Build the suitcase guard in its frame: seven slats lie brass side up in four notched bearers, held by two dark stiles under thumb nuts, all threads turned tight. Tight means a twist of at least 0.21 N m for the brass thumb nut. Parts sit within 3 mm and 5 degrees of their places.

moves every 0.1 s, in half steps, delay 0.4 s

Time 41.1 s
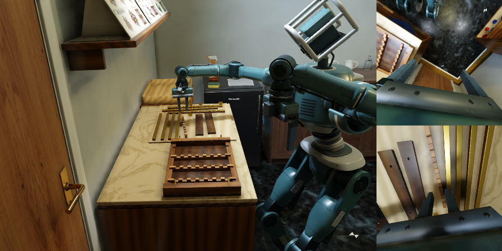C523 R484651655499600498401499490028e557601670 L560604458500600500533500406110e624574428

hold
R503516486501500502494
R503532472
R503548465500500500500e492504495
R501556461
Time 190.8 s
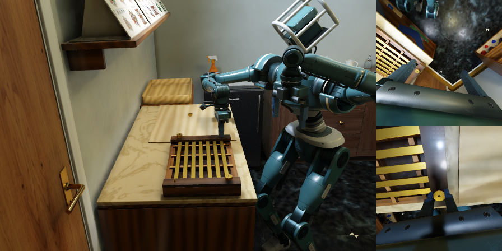C523 R529659591499600501490499599025e520614664 L578604493500600500549500413110e646574474

R500502500500614500500e502506499
R500502500498614501500
R500502500500614500500
R500502500500614500500
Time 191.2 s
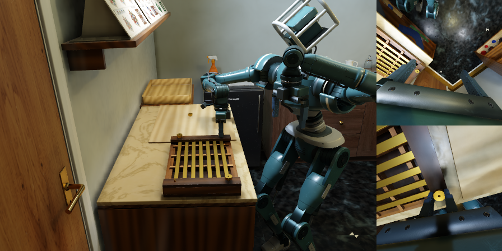C523 R529659591500600500522500597025e520615664 L578604493500600500549500413110e646574474

R500502500498614501500
R500502500500612500500e501506502
R500502500500612500500
R500502500498612501500
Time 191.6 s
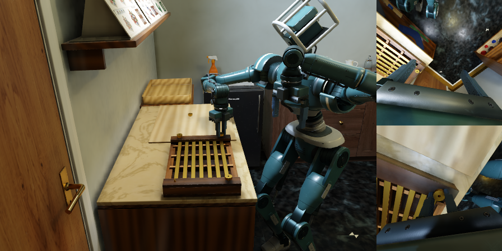C523 R529659591500600500587500549025e521616664 L578604493500600500549500413110e646574474

R500502500500612500500
R500502500500612500500
R500502500500614500500e502506499
R502502499500614500500
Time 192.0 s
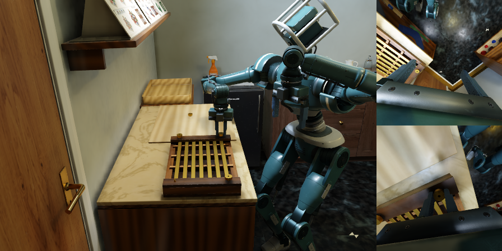C523 R529659591500600500595500468025e521618664 L578604493500600500549500413110e646574474

R500502500498612501500e498490504
R500502500500612500500
R500502500500612500500
R502502499498614501500e503508501
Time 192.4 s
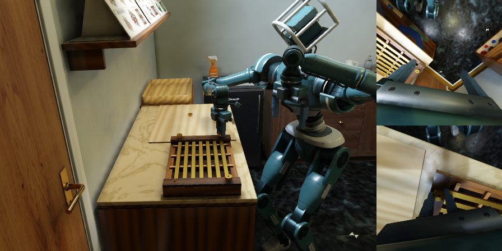C523 R529659591500600500549500413025e522620663 L578604493500600500549500413110e646574474

R502502499500606500500
R502502499500566500500
R502502499498524501500
hold
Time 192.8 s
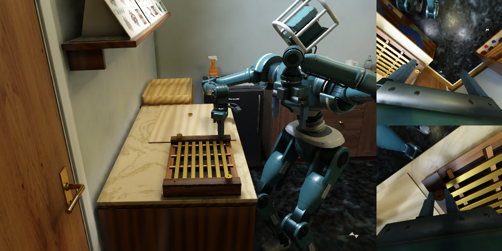C523 R529659591500600500459500409025e522620664 L578604493500600500549500413110e646574474

hold
R502502499500498500513
hold
R500502500
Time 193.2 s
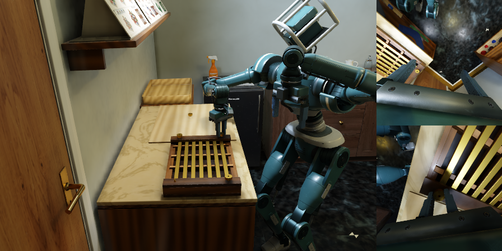C523 R529659591500600500420500440025e522621663 L578604493500600500549500413110e646574474

hold
R500496500
R500474500e494482499
R500452500e487456499
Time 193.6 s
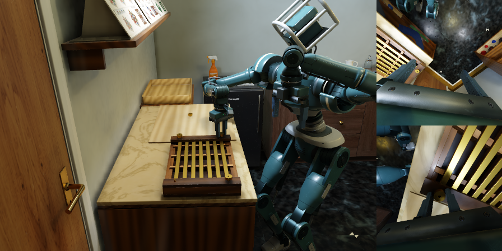C523 R530660591500600501420500440036e522621663 L578604493500600500549500413110e646574474

R498446501e486444500
R498452501500502500500e489448498
R500470500e494470499
Re498490501
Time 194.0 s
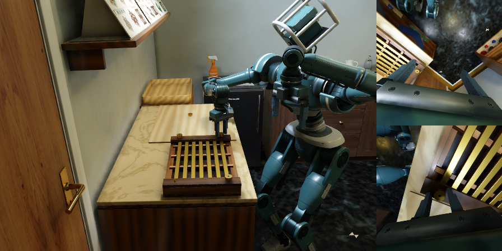C523 R530659591500600500420500440038e521620663 L578604493500600500549500413110e646574474

hold
hold
B501502501
B504506503
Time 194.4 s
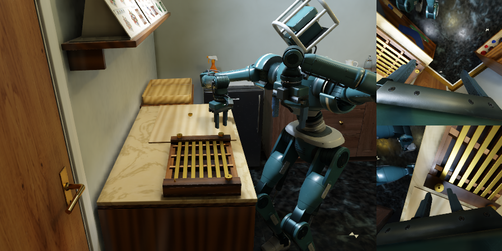C523 R529648591499600500419500441038e519610663 L578604493500600500549500413110e646574474

B508512506
B513518509
B516523512
B519528515
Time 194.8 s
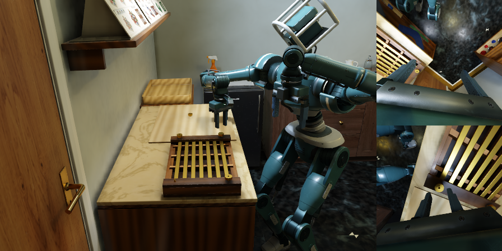C523 R530648591499600500420500440038e519610663 L578603493500600500549500413110e646574474

B522531517
B524534518
R499500498 B525536519
B525537520
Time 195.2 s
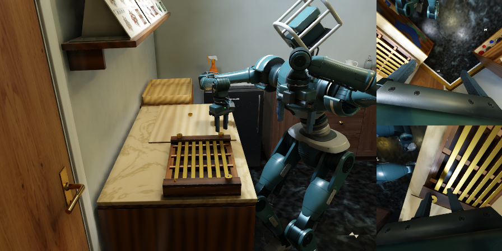C523 R529648578500600500421500438038e517610651 L580604481500600500552500414110e649574466

B524536519
B523534518
B521531516
B518527515
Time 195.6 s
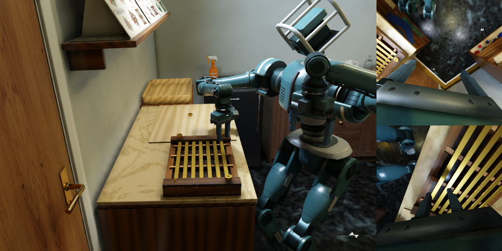C523 R529648554500600500425500434038e513610628 L586604460500600500556500417110e654574449

B515522512
B512517509
B508511506
B504505503
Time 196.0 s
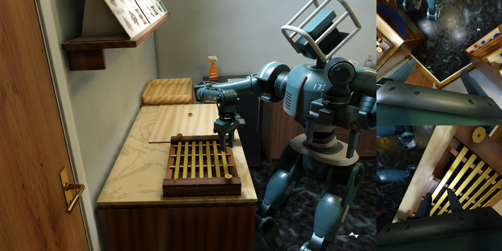C523 R530648531499600500429500430038e510610603 L592604440500600500561500420110e661574433

hold
hold
hold
hold
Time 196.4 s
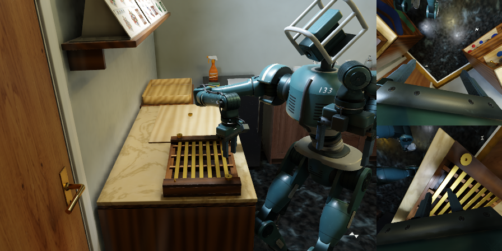C523 R532648520499600500430500428038e510610590 L595604431500600500563500422110e666574425

R488500529500500500516
R474502560500498500500
R465502585
R461504594500496500500
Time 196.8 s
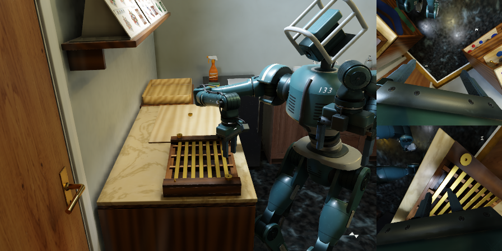C523 R531648521499600500430500428038e510610590 L595604432500600500563500422110e666574424

R461504602
R462504603502496499500
R462502603
R464502602500498500500
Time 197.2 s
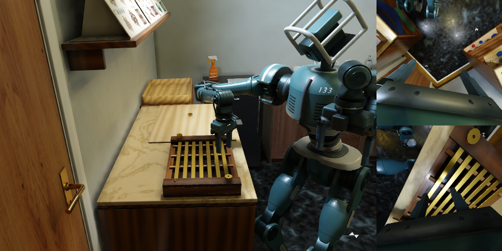C523 R527648531499600500431499428054e511609603 L595604432500600500562500422110e666574424

R467504603500496500500
R469504606
R469504606501498502500
R470502605501498502500
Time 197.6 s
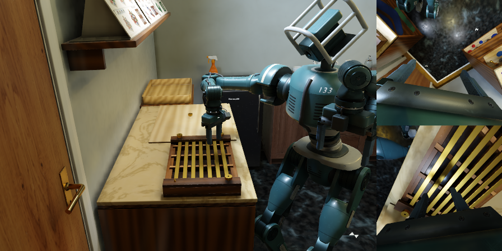C523 R518649556500600500433500426054e520605627 L595604432500600500563500422110e666574424

R473502606502496499500e580464558
R474504607502496499500e579472549
R476504606500496500500
R479504607
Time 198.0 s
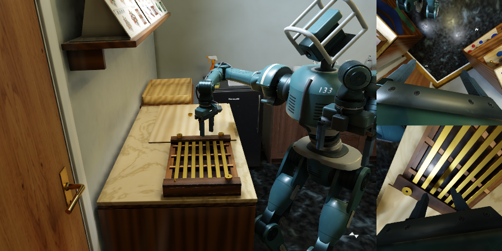C523 R512650579499600499435499424054e536597647 L595604432500600500563500422110e666574424

R480504608501498502500
R482504607501496502500
R483502606e549488513
R483502609502496499500e541498512
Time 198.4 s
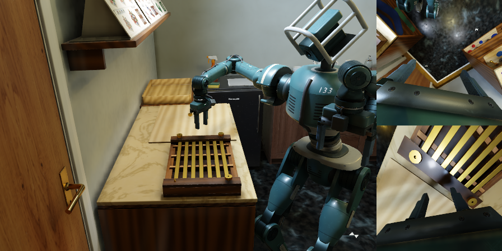C523 R506651601500600499437499423054e553590657 L595604432500600500563500422110e666574424

R483504609
R484504608500496500500
R484504608
R484502608503498501500
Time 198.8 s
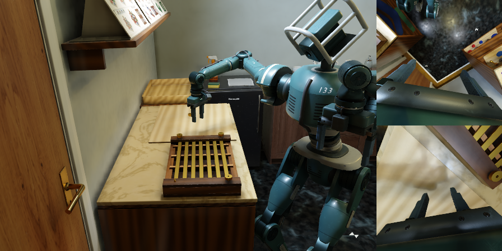C523 R503651624499600499438499421054e566585661 L595604432500600500563500422110e666574424

R483502606503496501500
R483504606e496510501
R484504608500496500500e486518500
R483504606
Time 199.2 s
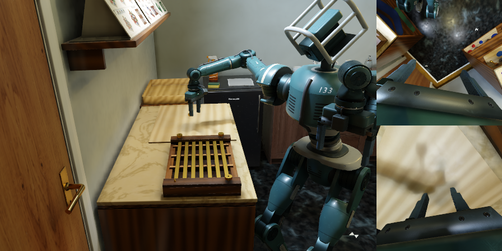C523 R499652648499600498440498420054e572585662 L595604432500600500563500422110e666574424

R483502606
R484504604503496501500
R486518585
R490532561
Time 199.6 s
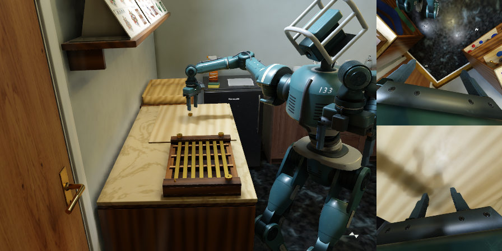C523 R496653671499600498442498418054e570587662 L595604432500600500563500422110e666574424

R493540533
R495538510
R497524499
R499510498
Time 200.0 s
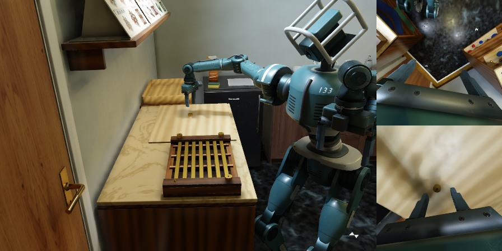C523 R493656691499600498444498417054e562591661 L595604432500600500563500422110e666574424

hold
hold
hold
R499524498500498500490
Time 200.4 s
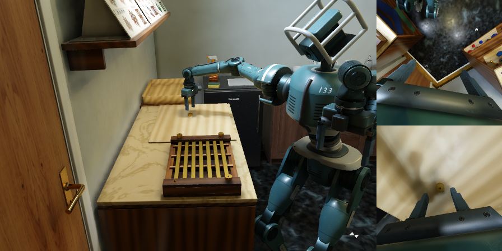C523 R493662693499600498444498417054e558594659 L595604432500600500563500422110e666574424

R498546497
R496550498
R500540500
R501524502
hold
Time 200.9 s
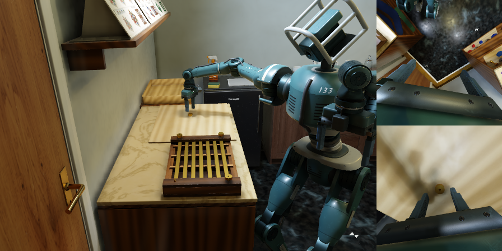C523 R492666693499600499444498417049e558594659 L595604432500600500563500422110e666574424

R500500500
R500498500500500500460
R500500500500500500460
R500500500500500500460
